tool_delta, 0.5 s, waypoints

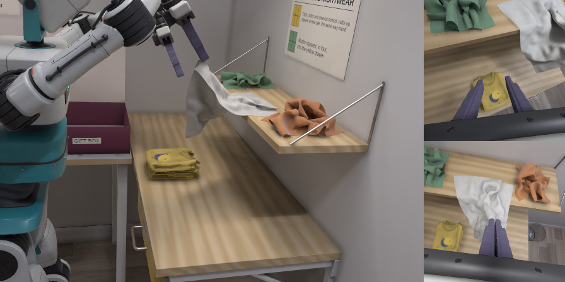R -5 204 1198, 54 83 15, 26 0 -97, 2. L -88 327 1501, 45 87 -21, 3 -25 -97, 50. Base. Camera 1504, 3 36 93, 100 -9 0

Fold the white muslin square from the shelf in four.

R499500499500500500502 L496504502500500490500 B500500500
